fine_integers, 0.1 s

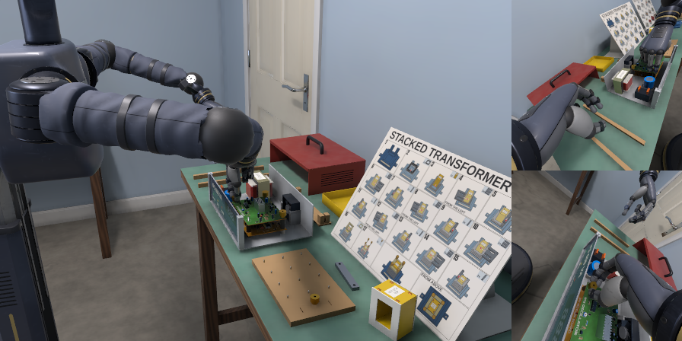R 451 8 893, 0 0 -100, 2 100 0, 9, tips 15 33 124, 23 58 125, 7 55 125, -10 43 56, -22 42 51. L 467 298 953, -8 -39 -92, -86 49 -14, 22, tips 14 -28 124, 24 -65 125, 6 -65 125, -10 -41 66, -22 -39 60. Base. Camera 244 -1077 1397, 22 90 -37, 97 -24 -2
45062,804,89258,304,31367,-51,911,1485,3268,12425,2336,5849,12488,688,5510,12526,-991,4256,5593,-2184,4213,5090,46702,29814,95319,13878,-24792,4477,2213,1446,-2782,12440,2380,-6494,12515,582,-6498,12498,-1015,-4069,6625,-2176,-3943,5968,0,0,0

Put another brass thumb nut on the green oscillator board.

45059,917,89245,4408,31151,-63,0,1494,4520,12032,2221,5312,12292,609,4893,12229,-1020,4196,5604,-2132,4170,5127,46729,29831,95274,13880,-24790,4471,2171,1462,-2805,12442,2393,-6459,12511,581,-6503,12496,-1016,-4069,6627,-2167,-3954,5947,1,-1,0
